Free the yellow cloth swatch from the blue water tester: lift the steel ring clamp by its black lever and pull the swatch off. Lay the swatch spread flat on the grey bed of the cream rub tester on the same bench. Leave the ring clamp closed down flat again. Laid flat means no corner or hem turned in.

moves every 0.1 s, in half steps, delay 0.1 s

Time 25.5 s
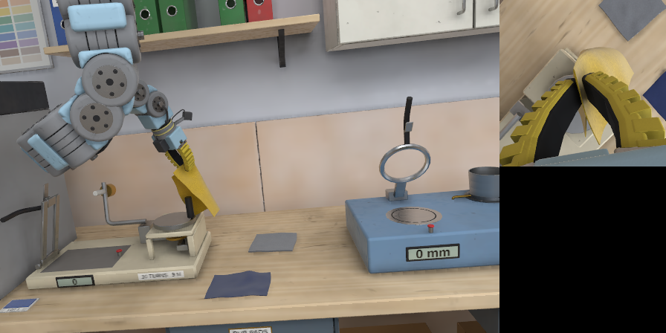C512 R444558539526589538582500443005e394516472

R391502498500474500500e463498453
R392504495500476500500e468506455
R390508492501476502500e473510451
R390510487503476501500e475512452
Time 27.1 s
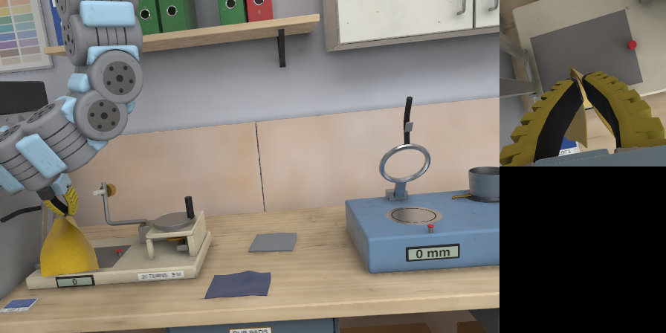C512 R361578520504588547600499494005e375524436

R500500500499500503495
hold
hold
hold
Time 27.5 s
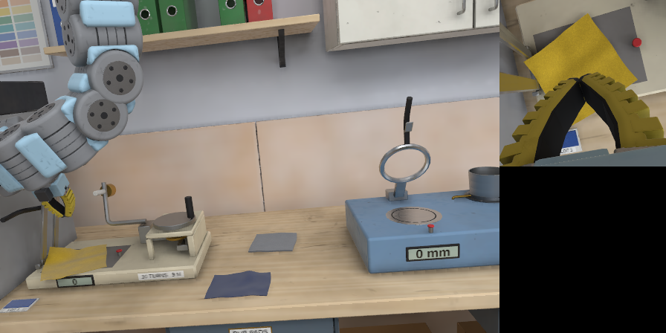C512 R360578520502588547600500494000e375524435

hold
hold
hold
hold
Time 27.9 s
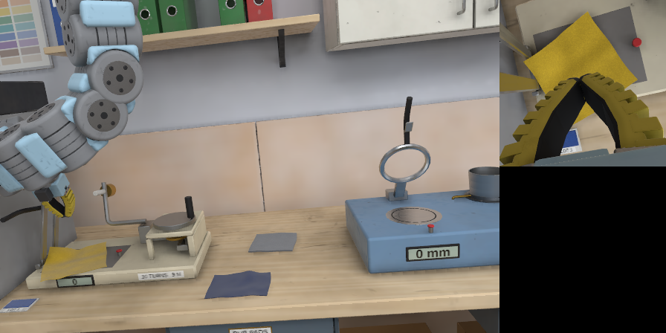C512 R360578520502588547600500494000e375524435

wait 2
R498516505500496500512
R496534511500490500539
R495558518502484499500
R494576525503480501540
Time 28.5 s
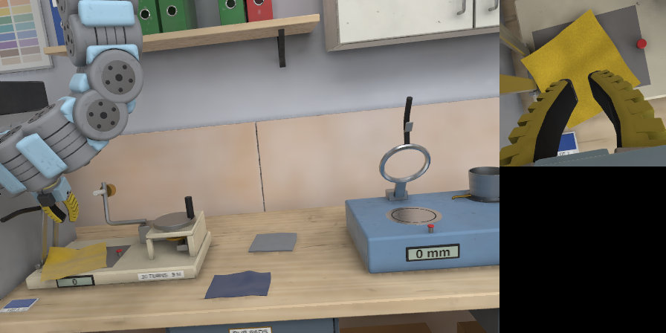C512 R359584522501588547600500499026e376526436

R490586527504476503526
R487584528504476503522
R486584526504476503500
R485576525504478503510
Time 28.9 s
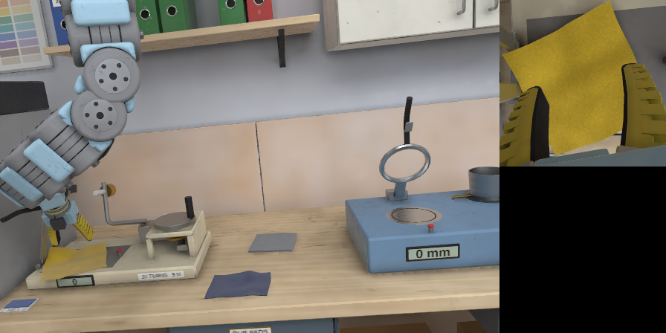C512 R357603528494587548599499515079e381536443

R491558518502482504500
R490540511502486504500
R497520508
hold
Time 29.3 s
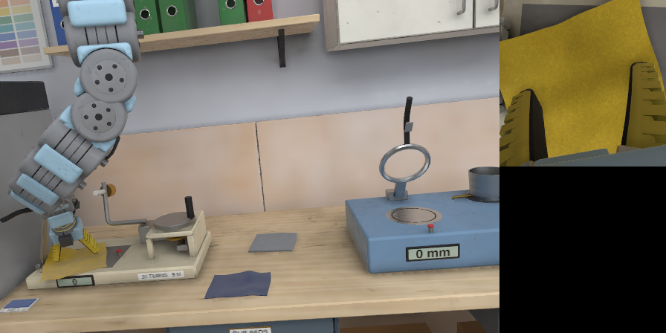C512 R355615531488587548596499527085e385544449

hold
hold
hold
hold
R498502501
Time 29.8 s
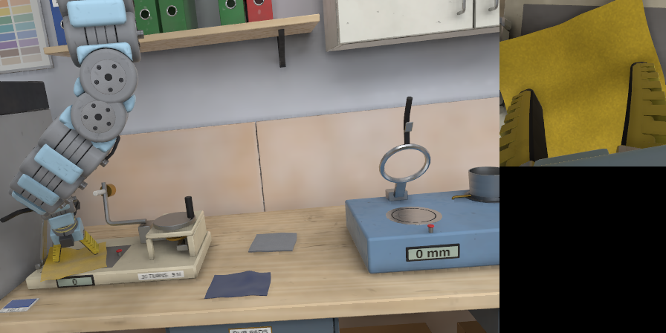C512 R355615531487587548596500527085e386544449

R498506501
R500510500
R500512500
R500510500
